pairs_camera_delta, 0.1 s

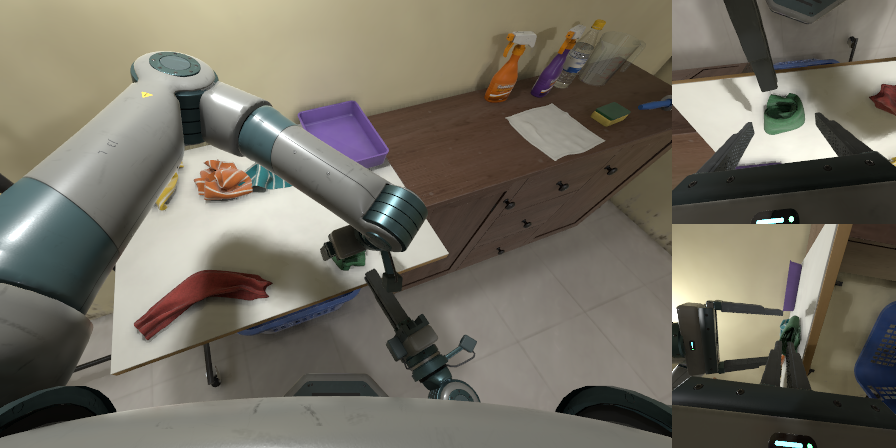R 76 114 623, -47 -74 49, 0 56 83, 9. L 35 44 639, -16 20 97, -92 33 -21, 114. Base. Head 0 56. Camera 1447, 0 -56 -83

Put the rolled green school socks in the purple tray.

R: position x=+0 y=+0 z=+0 grip=+1 | L: position x=-1 y=+10 z=+21 rotation rx=+1.5 ry=-0.6 rz=+0.9 | base forward=+0 left=+0 turn_left=+0.0 | head pan=+0.1 tilt=+0.0
